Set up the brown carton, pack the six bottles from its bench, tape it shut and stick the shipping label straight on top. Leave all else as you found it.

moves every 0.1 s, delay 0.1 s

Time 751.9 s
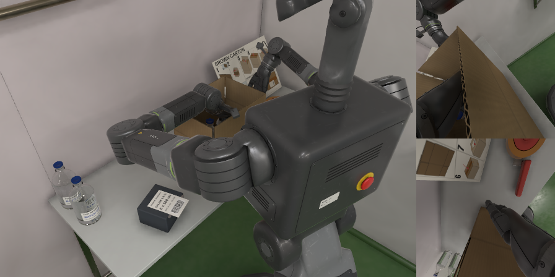C540 R530680540414529458526596513028t555604574i526641601m504654602r482645597l460623585e602650487 L516691487497600497431496428048t515485624i524422625m506422626r490460563l478460557e448637414

Ri500503496 Lr500500502
Ll501500501
hold
L499498499
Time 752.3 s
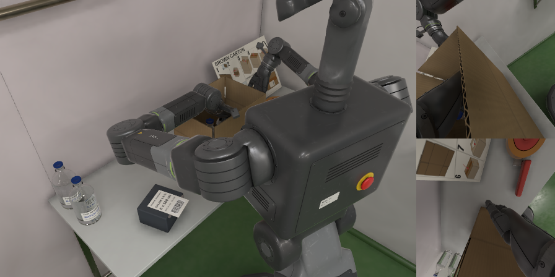C540 R530680540414529458526596513028t555604574i526640601m504654602r482645597l460623585e602650487 L516691487497600497431496428048t515485624i524422625m506422626r490460565l479460559e448637413

Ri501503496 L499497499l500501501
Ri500499500 L500492499
Ri501503496 L500484498
L499472499e496483503
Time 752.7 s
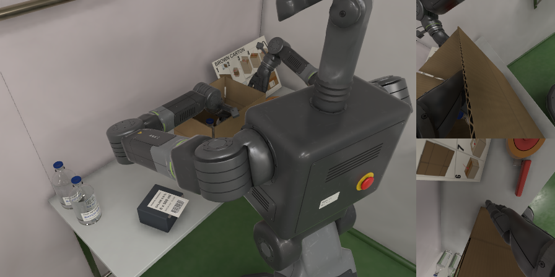C540 R530680540414529458526596513027t555604574i526639602m504654602r482645597l460623585e602650487 L516689487497600497431496427048t515485624i524422625m506422626r490460566l479461560e448636414

L498459501
L496446502
L493437503
Ri500499500 L485435501499498500500
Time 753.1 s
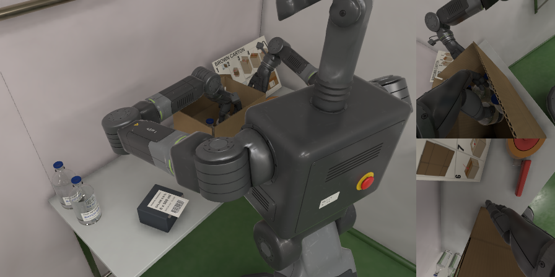C540 R530680540414529458526596513028t555604574i527641600m504654602r482645597l460623585e602650487 L515671488497600498431497427048t515485624i524422625m506422626r490460566l479461560e446625416

Ri500503496 L473442497499496501500
L458455491499493502500e481472482
L444467484498491503500
L434478479498489503500
